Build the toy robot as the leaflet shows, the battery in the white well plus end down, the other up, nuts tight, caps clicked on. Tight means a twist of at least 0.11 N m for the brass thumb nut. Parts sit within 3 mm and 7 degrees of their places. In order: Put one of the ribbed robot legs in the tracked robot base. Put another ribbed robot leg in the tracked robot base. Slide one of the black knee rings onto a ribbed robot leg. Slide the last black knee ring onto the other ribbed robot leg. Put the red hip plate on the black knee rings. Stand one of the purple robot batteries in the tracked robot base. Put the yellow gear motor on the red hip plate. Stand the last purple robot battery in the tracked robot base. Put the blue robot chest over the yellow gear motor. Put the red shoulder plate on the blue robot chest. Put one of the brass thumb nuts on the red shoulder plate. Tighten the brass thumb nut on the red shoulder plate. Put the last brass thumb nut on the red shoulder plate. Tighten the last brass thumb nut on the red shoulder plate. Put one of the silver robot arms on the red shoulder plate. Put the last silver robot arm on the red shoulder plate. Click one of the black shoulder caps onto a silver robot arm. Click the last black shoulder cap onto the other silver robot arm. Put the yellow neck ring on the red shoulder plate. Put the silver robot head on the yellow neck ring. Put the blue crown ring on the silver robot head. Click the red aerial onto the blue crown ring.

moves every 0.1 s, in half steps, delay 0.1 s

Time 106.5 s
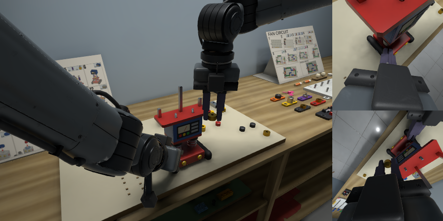C528 R524565358500600501401500511021e608490354 L501594354530567569592500460002e458484271

R420470515499440498500e404514475
R421476517500442500500e413506481
R439496514500454500500e440500509
R461512511500470500500e467496536
R483512507e488494531
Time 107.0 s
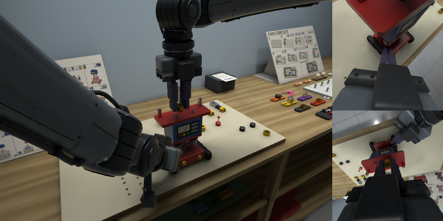C528 R505561362501600500408500460021e585493351 L501594354530567568592500460002e458484271

R495504503e498498511
R502500499500500500500e501500502
R500500500e503500500
Re502500499
hold
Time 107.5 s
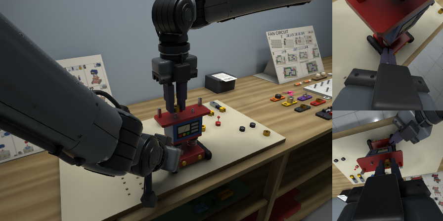C528 R504562362500600500410500457021e583492355 L501594354530567568592500460002e458484271

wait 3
R500502500
R500506500
R501508502
R502510499
R502512499
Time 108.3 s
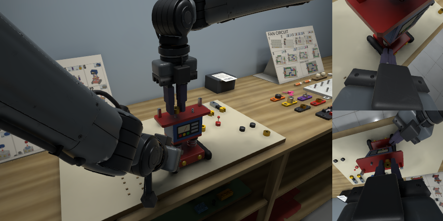C528 R504563363500600500410500457021e583492357 L501594354530567568592500460002e458484271

R500512500
R501512502
R502508499
hold
R502502499500500500500
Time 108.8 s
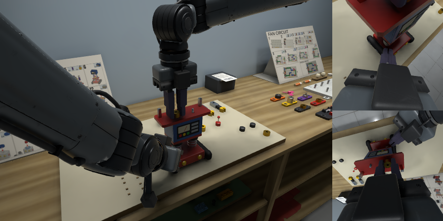C528 R504565362500600500410500457021e584491360 L501594354530567568592500460002e458484271

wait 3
L499506498
L499508498
hold
L499508496497498500500
hold
hold
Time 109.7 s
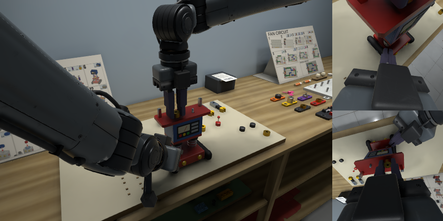C528 R504565362500600500410500457021e584491360 L501594355530566569592500461002e459484271

R502502499500546500500
R502502499500592500500
R502502499500606500500
R502502499500608500500
R502502499498608501500
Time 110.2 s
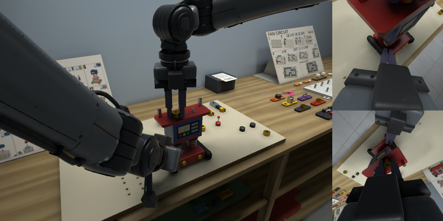C528 R504565362500600500401500510021e587492353 L501594354530566569592500461002e459484271

R500502500498610501500
R500502500500610500500
R500502500500600500510
R500502500500558500506
R500502500500508500500
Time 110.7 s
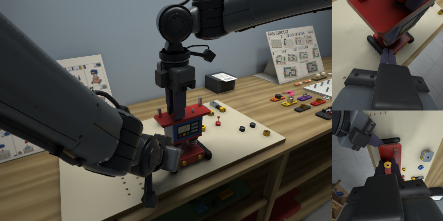C528 R504566362500600500456500590021e590493346 L501594354530566569592500461002e459484271

R500502500500454500500
R500502500500414500500
R500500500500398500500
R500500500500396500500
R500498500499396498500
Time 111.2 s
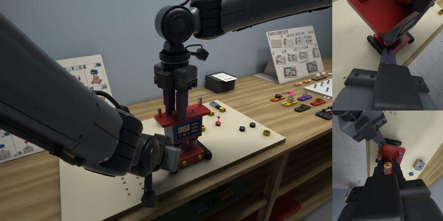C528 R504566362500600501419499559027e589493349 L501594354530566569592500461002e459484271

R502500499499396498500 L500510497
R500500500498398501500
R501500502500406500487
R502500499499446498500e488498518
R500500497499496498500
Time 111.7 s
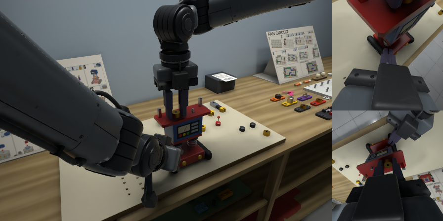C528 R504566363500600501406500465027e584491360 L501594355530566569592500461002e459484271

R500500497500548500500
R502500499500588500500 L499508496
R502500499500604500500
R502500499500606500500
R500500500500606500490
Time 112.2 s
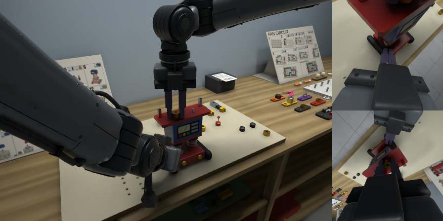C528 R504566362500600500401500513021e587492353 L501594354530566569592500461002e459484271

R500500500498606501500 L500510497
R500500500498606501500
R500500500500598500510
R500500500500558500506
R500500500500506500500
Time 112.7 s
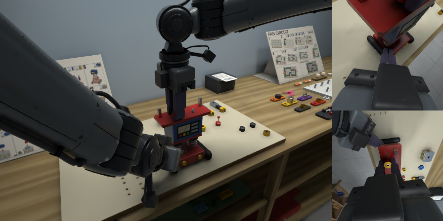C528 R504566362500600500457500590021e590493346 L501594354530566569592500461002e459484271

R500500500500452500500
R502502499500412500500
R501500502500398500500
R502500499500396500500
R500500500500396500500 L499510496
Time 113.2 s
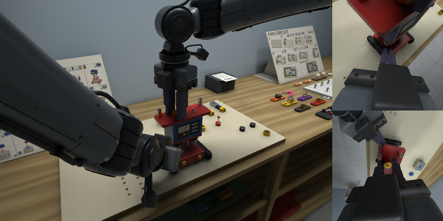C528 R504566362500600501419500559027e589493349 L501594355530566569592500461002e459484271

R502500499499396498500
R500500500499396498500
R500500500499404498487e481494536
R500500500500446500500
R500500497498496501500
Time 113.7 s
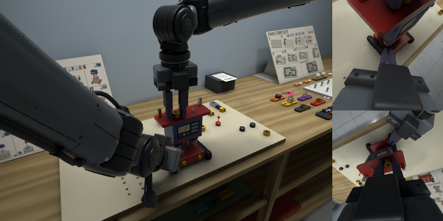C528 R504566363500600501407500464027e584491359 L501594355530566569592500461002e459484271

R502500499497548500500
R502500499499588498500
R502500499500604500500
R502500499500606500500
R500500500500606500490
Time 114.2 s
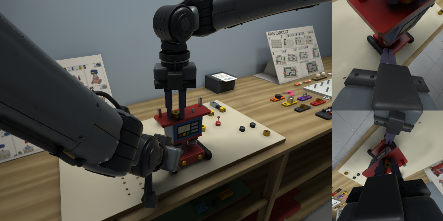C528 R504566362500600500401500513021e587492353 L501594354530566569592500461002e459484271

R500500500500606500500
R500500500500606500500
R500500500500598500510
R500500500500558500506
R500500500500506500500
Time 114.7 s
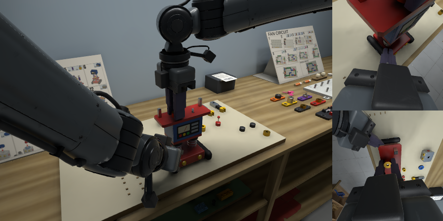C528 R504566362500600500457500590021e590493346 L501594354530566569592500461002e459484271

R500500500500452500500
R500500500500412500500
R500502500500398500500
R502502499499396498500
R502500499499396498500 L499508496
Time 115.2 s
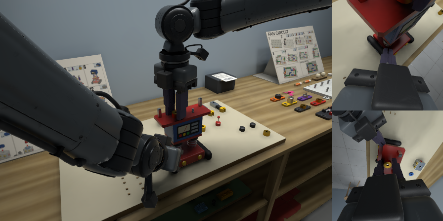C528 R504566362500600500419499559027e589493349 L501594354530566569592500461002e459484271

R500500500500396500500
R500498500500396500500
R500500500499404498487e483494534 L499510498
R500500500497446500500
R502500499498496501500
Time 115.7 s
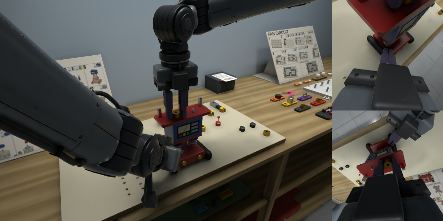C528 R504566363500600501407500464027e584491359 L501594355530566569592500461002e459484271

R500500497500548500500
R502502499500588500500 L499508496
R500502497500604500500
R500502497499606498500
R500502497500606500490
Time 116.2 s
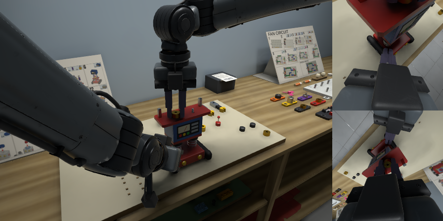C528 R504566363500600500401500512021e587492353 L501594354530566569592500461002e459484271

R500502497500608500500
R499502498498608501500
R499502498498600501500
R499502498498562501500
R499502498500522500500
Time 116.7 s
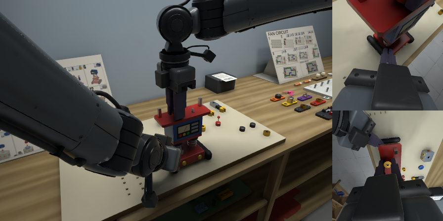C528 R504566362500600500456500590021e590493345 L501594354530566569592500461002e459484271

hold
hold
R500500500500500500500
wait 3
R499500498500498500510
R499502498500488500506
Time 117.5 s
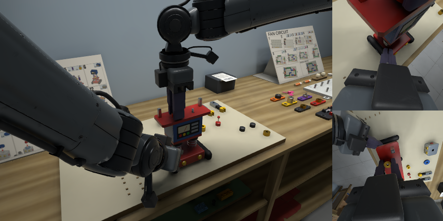C528 R504566362500600500464500593021e590493345 L501594354530566569592500461002e459484271

R499502498498450501500
R499502498498414501500
R501500502500398500500
R501500502500396500500
R500500500500396500500
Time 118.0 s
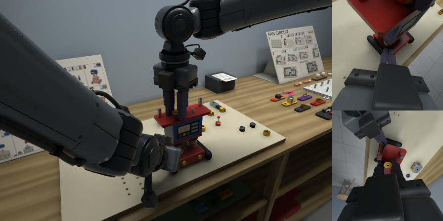C528 R504566362500600500414500550027e589493349 L501594354530566569592500461002e459484271

R500500500500396500500
R500500500500396500500
R500500500500404500487
R500500500499446498500
R500500500499498498500 L500510497
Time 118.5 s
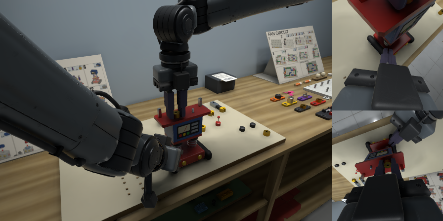C528 R504566362500600500408500460021e584491360 L501594354529566569592500461002e459484271

R500500500500550500500
R500500500500588500500
R500500500500602500490
R500500500500606500500 L499508496
R500500500500606500500
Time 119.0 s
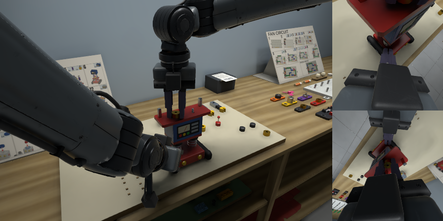C528 R504566362500600500403500523021e587492354 L501594354530566569592500461002e459484271

R500500500500606500500 L499508498
R500500500500604500500
R500500500500596500510
R500500500500556500506
R500500500500504500500
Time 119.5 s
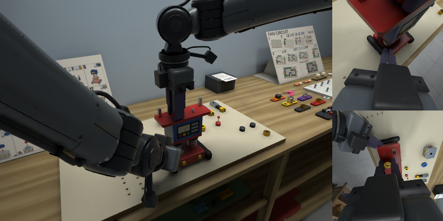C528 R504566362500600500462500592021e590493346 L501594354530566569592500461002e459484271

R500500500500452500500
R500500500500412500500
R502500499500398500500
R502500499498396501500
R500500500500396500500
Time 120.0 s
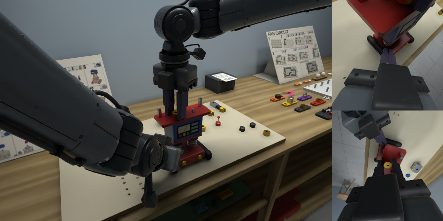C528 R504566362500600501414500551027e589493349 L501594354530566569592500461002e459484271

R500500500500396500500
R500500500499396498500e482494533
R502500499499404498487
R502500499499446498500
R500500500500496500500
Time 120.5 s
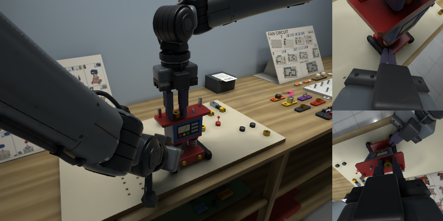C528 R504566362500600501408500460027e584491359 L501594354530566569592500461002e459484271

R499502498498548501500
R502502499498588501500
R502502499500604500500
R502502499500608500500
R502502499500608500490
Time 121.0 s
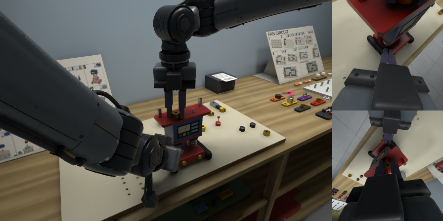C528 R504566363500600501402500522021e587492354 L501594354530566569592500461002e459484271

R502502499497608500500
R499502498498608501500
R500502500500600500510
R500502500500560500506
R500502500500508500500
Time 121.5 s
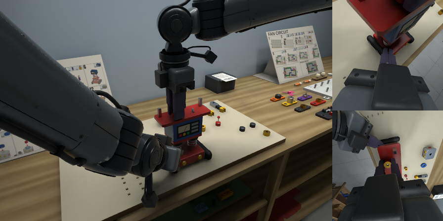C528 R504566362500600500460500592021e590493346 L501594354530566569592500461002e459484271

R500502500500456500500
R500502500500416500500
R500500500500400500500
R500500500500396500500
R500500500500396500500
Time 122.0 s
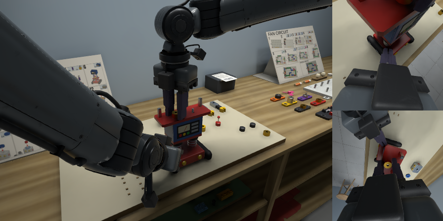C528 R504566362500600501414499551027e589493349 L501594354530566569592500461002e459484271

R502500499499396498500
R502500499499396498500
R500500500500404500487e481494536
R500500500500446500500
R500500497497496500500
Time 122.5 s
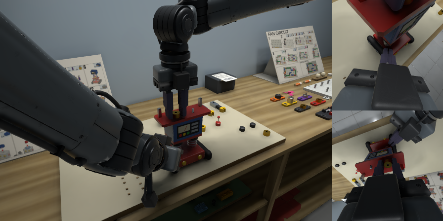C528 R504566363500600501408500460027e585491360 L501594355529566569592500461002e459484271

R499500498497548500500
R500500500500588500500
R500500500502604499500
R500500500500606500500
R500500500500606500500
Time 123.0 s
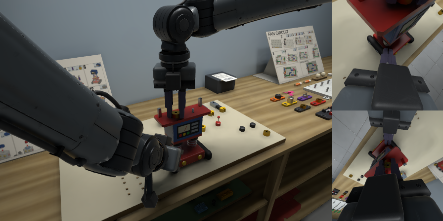C528 R504566362500600500403500523020e587493353 L501594354530566569592500461002e459484271

R500500500500606500490
R500500500500606500500
R500500500500598500500
R500500500500560500500
R500500500500520500500
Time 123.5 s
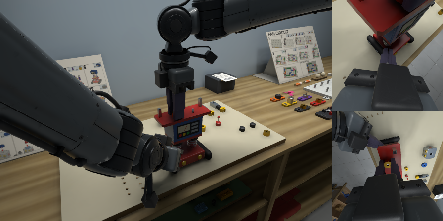C528 R504566362500600500461500592020e590493345 L501594354530566569592500461002e459484271

hold
hold
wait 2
R500502500500496500510
R500502500500486500507
R500502500500450500500
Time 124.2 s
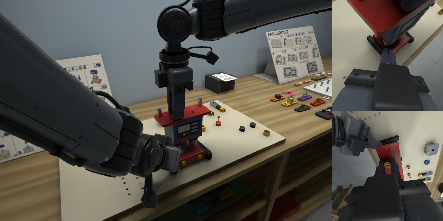C528 R504566362500600500464500593020e590493345 L501594354530566569592500461002e459484271

R500502500500412500500
R500500500500398500500
R500500500500396500500
R500500500500396500500
R502500499500396500500
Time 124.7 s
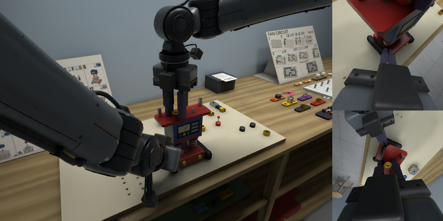C528 R504566362500600500409500542027e588493351 L501594354530566569592500461002e459484271

R500500500500396500500
R500500500499404498487
R500500500499446498500
R502500499498496501500
R502500499500548500500
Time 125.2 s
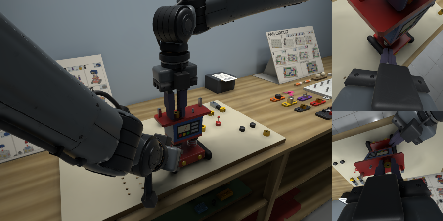C528 R504566362500600500409500459021e584491361 L501594355530566569592500461002e459484271

R502500499500588500500
R500500500500604500490
R500500500500608500500
R500500500498608501500
R500500500498608501500
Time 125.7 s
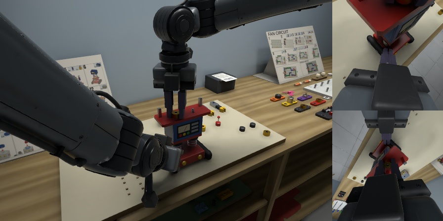C528 R504566362500600501405500532021e588493352 L501594354530566569592500461002e459484271

R500500500500608500500
R500500500500598500510
R500500500498556501506
R500500500498506501500
R500500500500454500500
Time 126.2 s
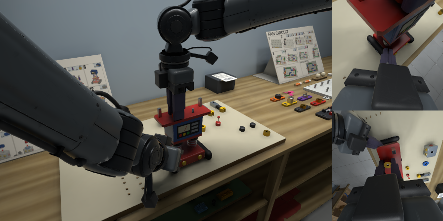C528 R504566362500600500462500593021e590493346 L501594354530566569592500461002e459484271

R500500500500414500500
R500500500500398500500
R502500499500394500500
R502500499500394500500e486496525
R500500500499396498500
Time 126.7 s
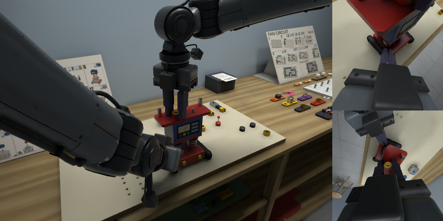C528 R504566362499600500409499541027e588493351 L501594354530566569592500461002e459484271

R499500498500396500500
R500500500500406500487
R503500500499446498500
R499500498499496498500
R499500498500548500500
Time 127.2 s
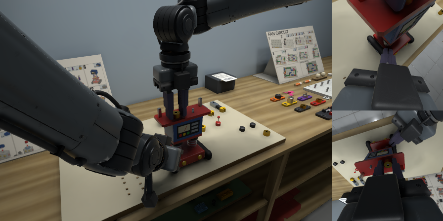C528 R504566363500600500409500459023e584491360 L501594355529566569592500461002e459484271

R502500499500588500500
R502500499500604500500
R500500497500606500500
R499500498500606500490
R499502498498606501500
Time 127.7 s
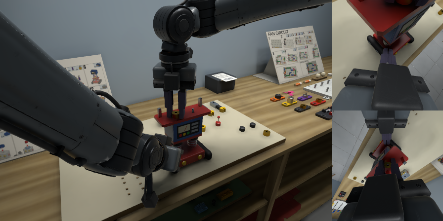C528 R504566363500600501405500532021e588493352 L501594354530566569592500461002e459484271

R499502498498608501500
R499502498500600500510
R500502500500558500506
R500502500498508501500
R500502500498454501500
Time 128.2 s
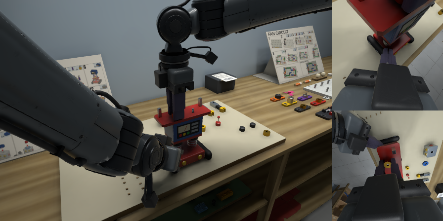C528 R504566362500600500462500593021e590493346 L501594354530566569592500461002e459484271

R499500498500414500500
R500498500500398500500
R500500500500396500500
R502500499500396500500
R502500499500396500500
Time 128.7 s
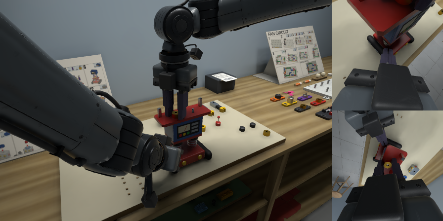C528 R504566362500600500409500541027e588493351 L501594354530566569592500461002e459484271

R500500500500396500500e483494534
R500500500499406498487
R500500500499446498500
R500500500498496501500
R500500497498548501500
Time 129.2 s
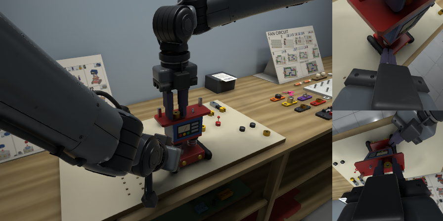C528 R504566363500600501409500459027e584491360 L501594354530566569592500461002e459484271

R500500497500588500500
R502500499500602500500
R500500500500606500500
R500500500499608498500
R500500500500608500490
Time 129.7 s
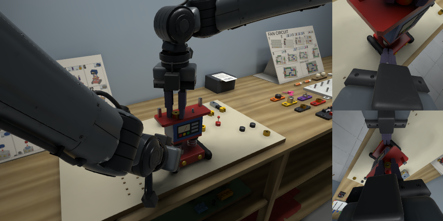C528 R504566363500600500405500532021e588493352 L501594354530566569592500461002e459484271

R499500498500606500500
R499500498498598501500
R500500500498562501500
hold
hold
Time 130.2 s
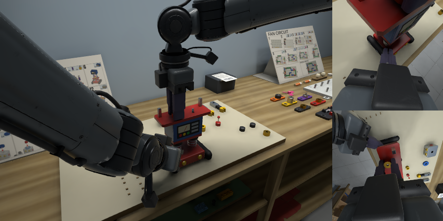C528 R504566362500600500464500593021e590493345 L501594354530566569592500461002e459484271

hold
hold
R500500500500496500510
R500500500500486500506
R500500500500450500500
R500500500500414500500
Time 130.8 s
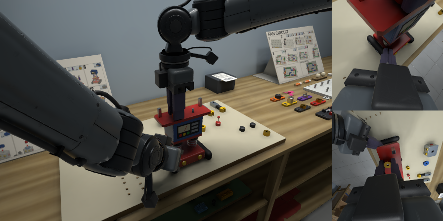C528 R504566362500600500460500592021e590493345 L501594354530566569592500461002e459484271

R499500498500398500500 L498510497
R500500500500396500500
R500500500500396500500
R502502499500396500500
R500500500500396500500
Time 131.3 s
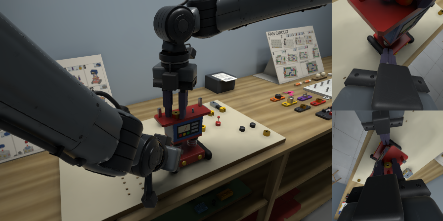C528 R504566362500600500402500522027e587492353 L501594355530566569592500461002e459484271

R500500500499406498487
R500500500499446498500
R502500499500496500500
R500500497500548500500
R500500497500588500500 L499508496
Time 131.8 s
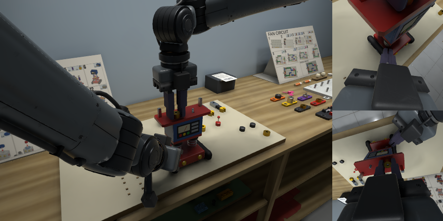C528 R504566363500600500408500461021e584491361 L501594355530566569592500461002e459484271

R500500497498604501500
R500500497498606501500 L499508496
R500500497500608500490
R500500497500608500500
R499500498498608501500
